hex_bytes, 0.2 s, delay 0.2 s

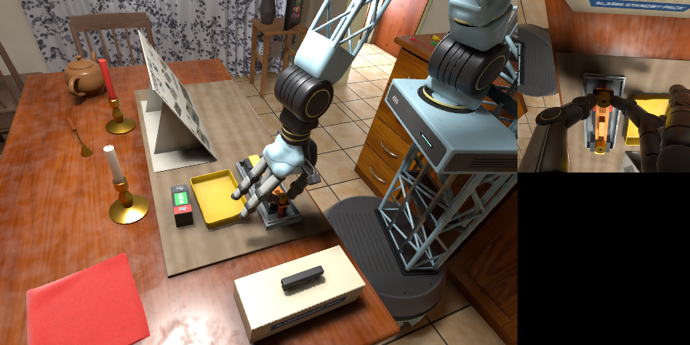R 98 545 508, -1 100 1, -93 0 -37, 20, tips 0 -23 175, 30 113 166, 0 21 177, -30 112 167. Camera 648, 5 68 73, 100 -7 0

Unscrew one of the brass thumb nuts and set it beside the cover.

8028057FE7FA7FA2F8F738008008008007C1824800800800800800800
